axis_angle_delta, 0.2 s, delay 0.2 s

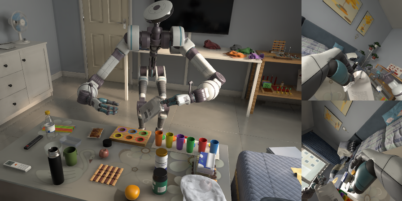R 803 -295 316, 1 99 -16, 100 -1 0, 55, tips 21 20 153, 29 95 155, 6 96 154. L 800 13 345, -23 -91 -35, -92 31 -23, 0, tips 19 -47 153, 26 -64 155, 8 -56 79. Camera 2145 -167 967, -91 7 -41, 6 100 3

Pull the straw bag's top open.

right position: 0.0 -0.2 0.6; rotation: 0.99 -0.13 -0.03 1.0; thumb: 0.0 -0.1 0.0; index: 0.0 0.1 0.1; middle: 0.0 0.0 0.0
left position: -0.1 2.4 -1.0; rotation: -0.56 0.58 0.59 17.2; thumb: 0.7 -3.5 -1.6; index: 0.6 3.4 -1.7; middle: 0.0 0.0 0.0
